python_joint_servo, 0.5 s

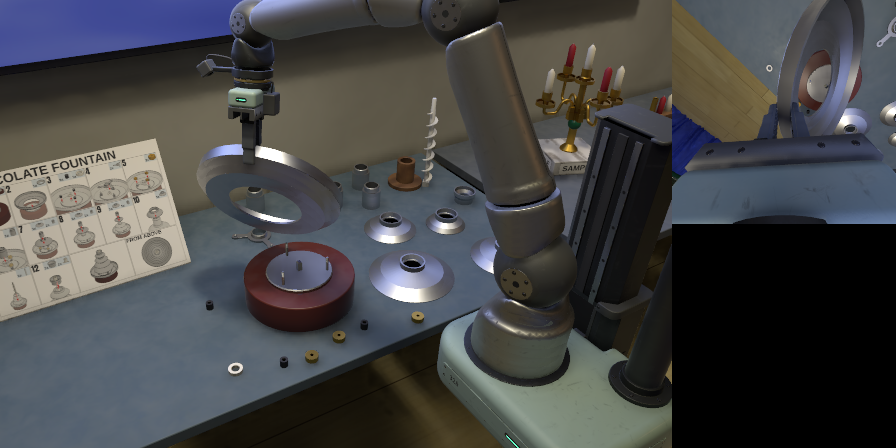R joints 73 21 11 86 8 77 -23, 296 -442 386, 15 16 -98, -65 -73 -22, 17. Torso joints 505. Base. Camera 653 477 874, -42 -73 -54, -87 50 1
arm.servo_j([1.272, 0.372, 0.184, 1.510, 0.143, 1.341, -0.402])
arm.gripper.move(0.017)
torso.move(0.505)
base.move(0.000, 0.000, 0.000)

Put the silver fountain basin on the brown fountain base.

arm.servo_j([1.394, 0.359, 0.068, 1.638, 0.184, 1.210, -0.379])
arm.gripper.move(0.008)
